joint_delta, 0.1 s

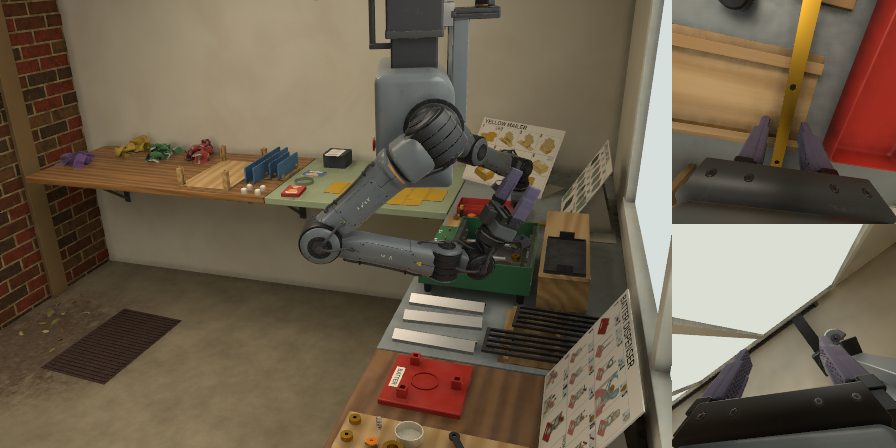R joints -53 -1 -4 136 -12 70 -3, 233 -201 484, 45 2 89, -19 98 7, 94. L joints 28 35 40 28 -15 -71 -52, 401 711 27, 0 0 -100, 25 97 0, 40. Torso joints 638. Base. Camera -29 -1520 932, -11 92 -38, 99 10 -5

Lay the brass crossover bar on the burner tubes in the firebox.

L498499500503500500500460
